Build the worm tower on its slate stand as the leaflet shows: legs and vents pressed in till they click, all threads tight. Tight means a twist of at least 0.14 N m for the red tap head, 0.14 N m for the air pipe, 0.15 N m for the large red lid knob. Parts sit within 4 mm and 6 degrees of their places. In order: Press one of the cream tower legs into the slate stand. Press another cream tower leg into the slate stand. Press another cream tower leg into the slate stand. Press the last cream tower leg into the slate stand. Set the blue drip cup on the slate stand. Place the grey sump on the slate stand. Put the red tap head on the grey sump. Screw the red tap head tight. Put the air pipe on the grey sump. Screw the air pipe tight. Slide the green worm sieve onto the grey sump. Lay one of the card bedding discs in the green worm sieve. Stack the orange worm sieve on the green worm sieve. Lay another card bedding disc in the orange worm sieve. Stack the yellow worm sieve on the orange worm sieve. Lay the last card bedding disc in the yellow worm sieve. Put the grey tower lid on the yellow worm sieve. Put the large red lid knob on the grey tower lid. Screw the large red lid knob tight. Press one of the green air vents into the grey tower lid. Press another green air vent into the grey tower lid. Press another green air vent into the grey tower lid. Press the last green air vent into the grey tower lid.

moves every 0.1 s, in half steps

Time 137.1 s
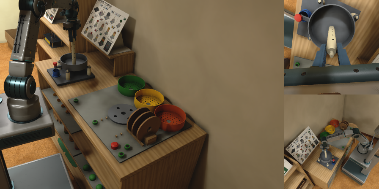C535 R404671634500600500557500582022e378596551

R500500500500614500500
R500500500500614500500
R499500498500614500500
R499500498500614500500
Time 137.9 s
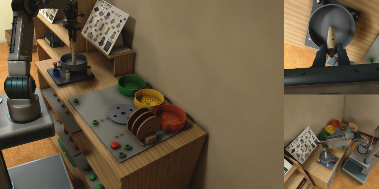C535 R404671634500600500581500441022e368598554

R499502498500614500500
R500502500501614502500e473514512
R500502500501614502500
R500502500500614500500
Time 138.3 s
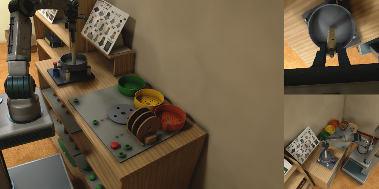C535 R404671634500600500514500401022e363601556

R499500498500614500500
R499500498500614500500e473516512
R498500501500614500500
R500502500500612500500
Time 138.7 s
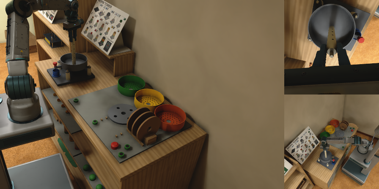C535 R404672634500600500439500421022e358604558

R500500500500606500500
R500500500500588500500e477518512
R500500500500568500500
R502500499500558500500
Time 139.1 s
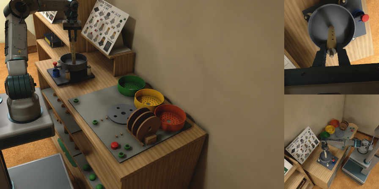C535 R404672634500600500405500468022e354607561

R501502497500556500500
R502502499500558500500
R500502500498558501500
R500502500498556501500
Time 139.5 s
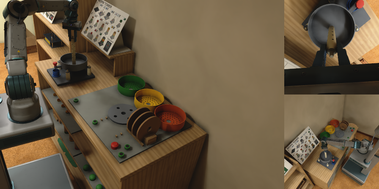C535 R404672634500600500401500512022e352609562

R499502498500556500500e484516509
R499502498500556500500
R500502500500552500500
R500500500500498500500
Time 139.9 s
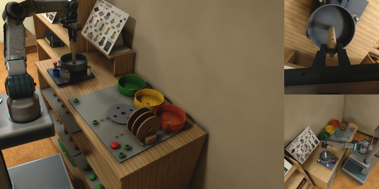C535 R404672634500600500412500548023e349612564

hold
hold
hold
hold
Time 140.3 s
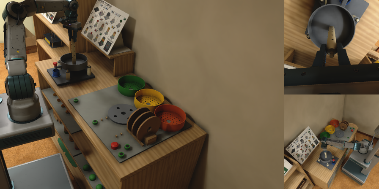C535 R404672634500600500408500540023e350611563

R502500499500498500515
hold
hold
hold
R499498498
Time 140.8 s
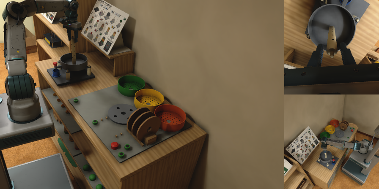C535 R404672634500600500408500540038e350611563

R499478498
R500452500
R514430492500494500500
R534426478500486500500
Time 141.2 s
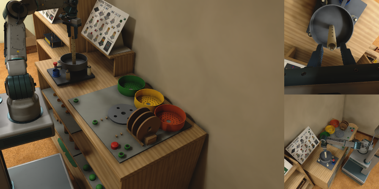C535 R404664633501600500408500538038e352609562

R560452463500476500500
R579496452500468500497e533480490
R587534449500464500500e531488495
R588548448500464500497e534490498
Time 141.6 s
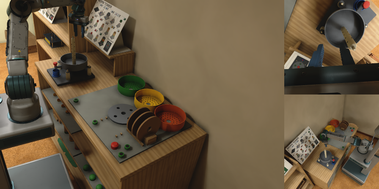C535 R419660625500600501402500519035e359604559

R587554449500464500500
R585560449500466500500
R583562450499466498500
R581562451499466498495
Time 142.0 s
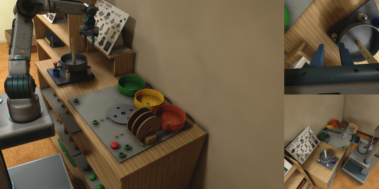C535 R436672614500600500400500494031e367603560

R583562450500466500500
R583562450500466500500
R583560450500466500500
R581560451500466500500e556516513
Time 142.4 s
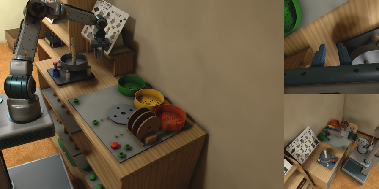C535 R452685604500600500404500470026e379604561

R581562451502466499500e560520513
R581564451499466498497
R583562450499466498500
R583560450500466500500
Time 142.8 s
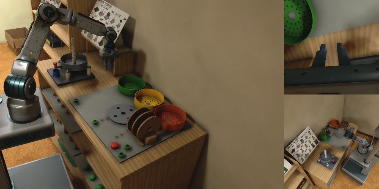C535 R469698594500600499414500449023e392609564

R583560450502466499500
R581560451502466499500
R571554458500470500500
R555542467500476500500
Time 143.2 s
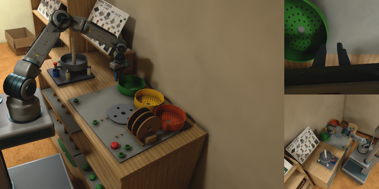C535 R485710584499600500428499430023e408615563

R532526479499486498500
R514510492
hold
hold
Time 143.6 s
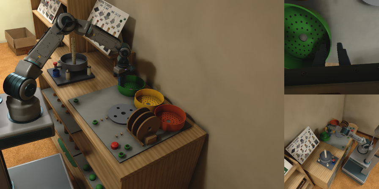C535 R489713582500600499433500426023e412617562

hold
R504528498
R507554497e516528512
R507566497501500502500e518534516
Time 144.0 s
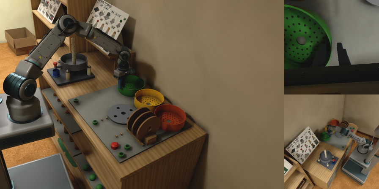C535 R490718582500600499433500426023e413620564

R504554498
R499532498
hold
hold
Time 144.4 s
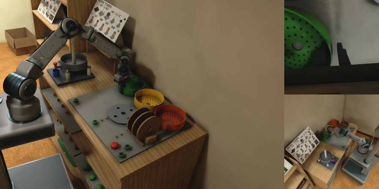C535 R490726581500600500433500426023e415623565

R500498500500500500476
hold
R500500500
hold
hold
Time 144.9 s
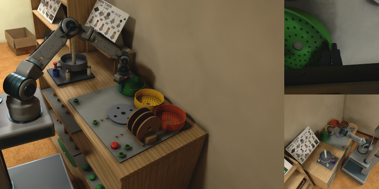C535 R490726581500600500433500426002e415623565

hold
R498472501
R498442501
R496408502
R492394501
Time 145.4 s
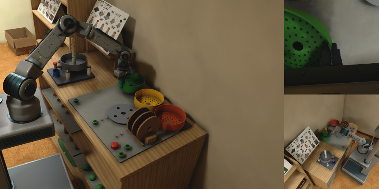C535 R490716581499600500433499426002e413619563

R485386505
R477386508e459452477
R470390511502498499500e455454476
R463394514
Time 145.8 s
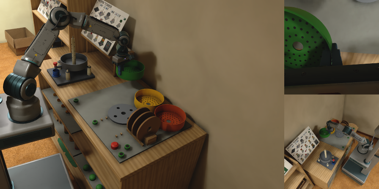C535 R485693583499600500433500426002e405609558

R453398517500498500500
R443404519500496500500
R433412521
R424418525502496499500
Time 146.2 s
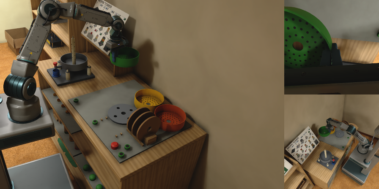C535 R474674587500600500435500424002e395599552

R416428528500496500500
R409438531500496500500e437468471
R405450533500496500500e437472471
R401458533502494499500e440474468
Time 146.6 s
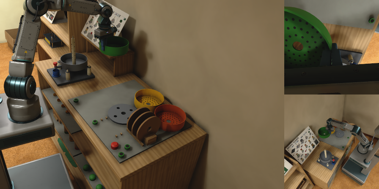C535 R456661593500600500437500423002e382592546

R399466534500494500500
R395472535500494500500
R393474536500494500500
R393476534502494499500
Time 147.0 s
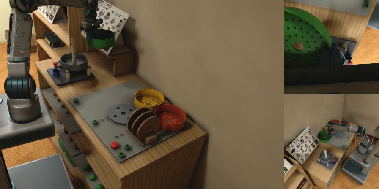C535 R435655600500600499440500420002e372588539

R395478533
R395480535501494502500
R394478538501494502500
R393480536500494500500
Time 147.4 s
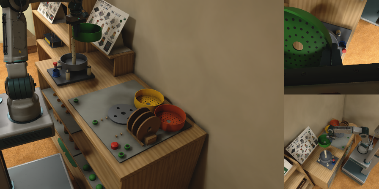C535 R414651607500600500443500418002e365586534

R393486536502494499500
R399496534502494499500e462504499
R425516524
R453532517
